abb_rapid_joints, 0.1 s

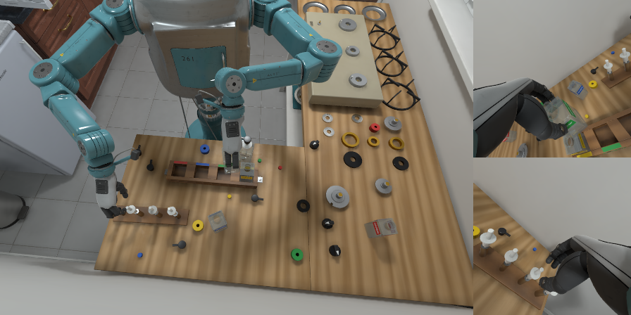R joints 88 42 -82 83 53 -68 56, 637 -263 166, 0 0 -100, 99 -16 0, 30, tips 15 24 124, 24 69 125, 6 69 125. L joints 101 29 -84 105 58 -89 78, 538 89 258, 1 0 -100, -100 -6 -1, 46, tips 15 -15 124, 24 -77 125, 7 -76 125. Torso joints 318. Base. Camera 848 79 893, -43 4 -90, 8 100 1
T_ROB_R: MoveAbsJ [87.6,41.8,-82.5,83.1,53.3,-68.1,55.9], vmax, fine, tool0;
T_ROB_R: g_MoveTo 29.8;
T_ROB_R: Set_thumb [15.2,24.3,124.4];
T_ROB_R: Set_index [23.7,69.2,125.3];
T_ROB_R: Set_middle [6.2,69.0,124.9];
T_ROB_L: MoveAbsJ [100.5,28.6,-84.4,104.7,58.3,-88.9,77.9], vmax, fine, tool0;
T_ROB_L: g_MoveTo 46.1;
T_ROB_L: Set_thumb [15.4,-15.4,124.4];
T_ROB_L: Set_index [23.8,-76.5,125.2];
T_ROB_L: Set_middle [6.6,-76.5,125.2];
Set_torso [318.4];
Set_base [0.0,0.0,0.0];

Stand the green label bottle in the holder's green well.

T_ROB_R: MoveAbsJ [87.6,41.7,-82.5,83.0,53.3,-68.1,55.9], vmax, fine, tool0;
T_ROB_R: g_MoveTo 30.1;
T_ROB_R: Set_thumb [15.2,24.0,124.4];
T_ROB_R: Set_index [23.8,68.8,125.3];
T_ROB_R: Set_middle [6.2,68.7,125.1];
T_ROB_L: MoveAbsJ [97.4,27.9,-85.2,108.6,56.3,-85.8,76.4], vmax, fine, tool0;
T_ROB_L: g_MoveTo 31.4;
T_ROB_L: Set_thumb [17.3,-42.6,118.3];
T_ROB_L: Set_index [22.5,-62.2,122.4];
T_ROB_L: Set_middle [6.2,-62.1,121.3];
